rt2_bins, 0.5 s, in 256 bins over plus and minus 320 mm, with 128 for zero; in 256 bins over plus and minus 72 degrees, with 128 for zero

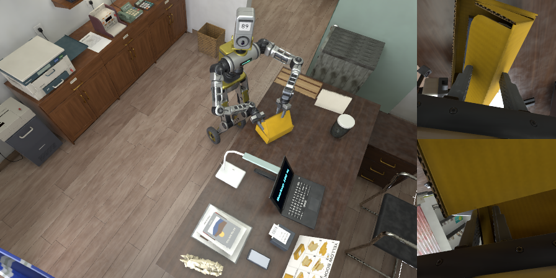R 517 -100 868, 98 -12 -18, 13 99 5, 20. L 522 39 938, 16 -19 -97, 98 -6 18, 45. Base. Camera 1159 -1085 2540, -42 29 -86, 58 82 0

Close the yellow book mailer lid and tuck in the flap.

0 109 127 131 134 155 137 255 128 128 128 128 128 128 153 128 128 128
